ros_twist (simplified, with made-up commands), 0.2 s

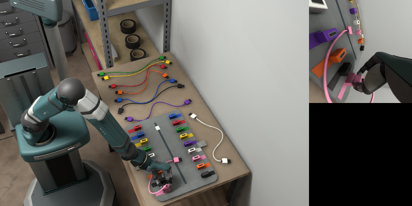R 456 442 48, 61 4 -79, 8 99 11, 11, tips 9 27 124, 15 61 126, 7 45 63. Base. Camera 1098 129 1434, -60 24 -76, 38 93 0

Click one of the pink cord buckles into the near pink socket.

twist: {linear: {x: 0.000, y: 0.000, z: -0.003}, angular: {x: 0.00, y: 0.00, z: 0.00}}
gripper: {position: 0.000}
thumb: {thumb_x: 0.000, thumb_y: -0.003, thumb_z: 0.004}
index: {index_x: -0.001, index_y: 0.001, index_z: 0.005}
middle: {middle_x: 0.000, middle_y: 0.000, middle_z: 0.000}
cmd_vel: {linear: {x: 0.000, y: 0.000}, angular: {z: 0.00}}
